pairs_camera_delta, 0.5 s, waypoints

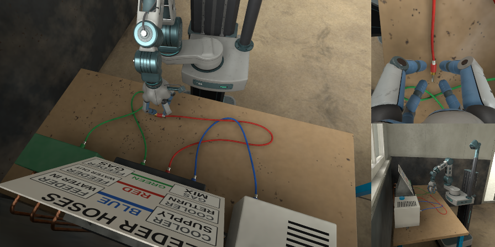R -103 -68 891, 4 47 88, -80 55 -25, 44, tips 0 -32 157, 31 0 157, 0 31 158, -32 0 157. Base. Camera 830, -4 -47 -88

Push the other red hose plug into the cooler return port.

position x=+7 y=+16 z=+25 rotation rx=+0.1 ry=+1.0 rz=+1.8 grip=+1 thumb thumb_x=+0 thumb_y=+0 thumb_z=+0 index index_x=+1 index_y=+0 index_z=+0 middle middle_x=+0 middle_y=+1 middle_z=+0 ring ring_x=-1 ring_y=+0 ring_z=+0 | base forward=+0 left=+0 turn_left=+0.0
